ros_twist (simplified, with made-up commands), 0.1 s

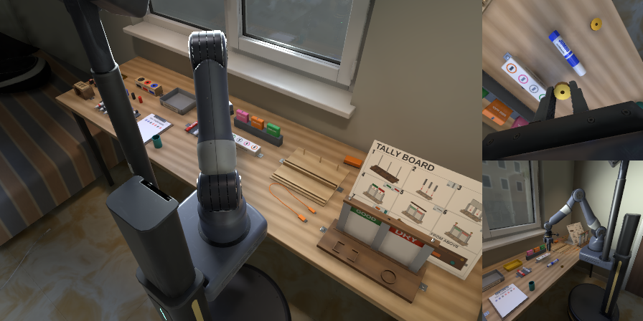R 402 308 939, 0 0 -100, -92 40 0, 26. Base. Camera -342 -416 1792, 54 45 -71, 61 -79 -4

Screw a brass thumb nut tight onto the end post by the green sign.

twist: {linear: {x: -0.016, y: -0.244, z: 0.085}, angular: {x: 0.04, y: -0.01, z: 0.00}}
gripper: {position: 0.000}
cmd_vel: {linear: {x: 0.000, y: 0.000}, angular: {z: 0.00}}
